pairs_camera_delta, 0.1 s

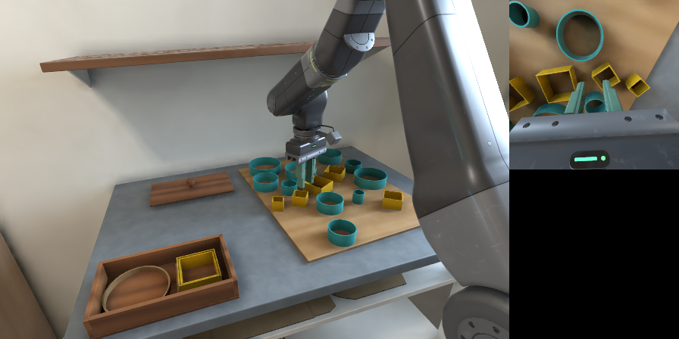R 139 30 782, 5 91 42, -76 31 -58, 28. Base. Camera 437, -5 -90 -42

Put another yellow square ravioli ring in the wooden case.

position x=+31 y=-15 z=+31 rotation rx=+0.1 ry=-2.5 rz=-1.6
